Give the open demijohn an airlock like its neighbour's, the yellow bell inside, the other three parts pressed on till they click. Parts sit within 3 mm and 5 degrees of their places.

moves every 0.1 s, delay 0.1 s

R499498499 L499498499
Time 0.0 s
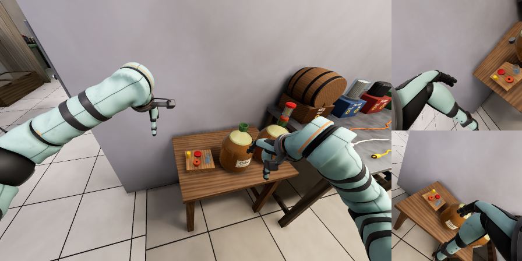C539 R548586321500600500483500599080t513490603i518589604m503590605e608588284 L465572351500600500517500401080t513510603i518411604m503410605e408554291

B503497497
B510489489
B520479478
L505501503 B529470468
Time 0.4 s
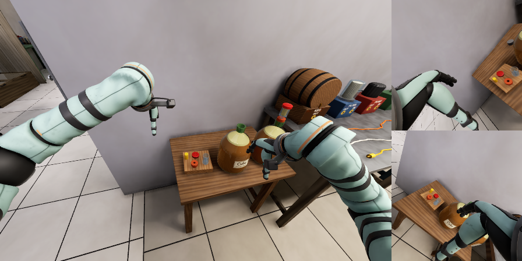C539 R548585322501600500483500599080t513490603i518589604m503590605e608588286 L465572352501600500517500401080t513510603i518411604m503410605e409555291

B536463460
B539458456
B540457455
B538459458
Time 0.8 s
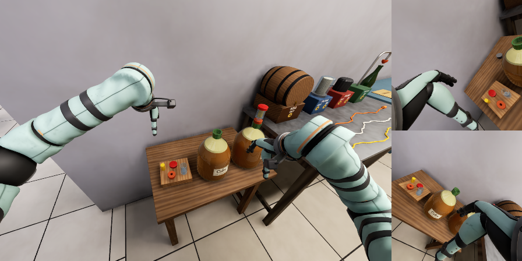C539 R548586321500600499483501599080t513490603i518589604m503590605e605588282 L465573351500600499517499401080t513510603i518411604m503410605e406554286

B534464462
R498497495 B527471469
B519481479
B509491490
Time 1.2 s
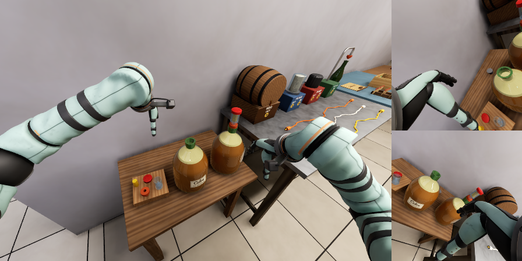C539 R547586320500600499483501599080t513490603i518589604m503590605e605587282 L464572350499600500517500401080t513510603i518411604m503410605e405554287

hold
hold
hold
hold
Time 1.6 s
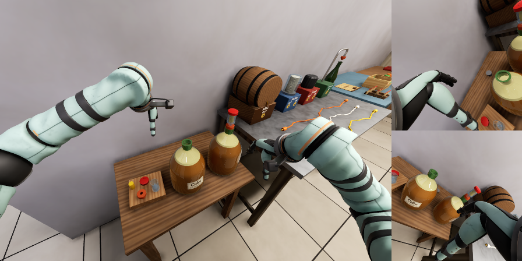C539 R548585320500600500483500599080t513490603i518589604m503590605e609587285 L464572350500600500517500401080t513510603i518411604m503410605e408554291

hold
hold
hold
hold
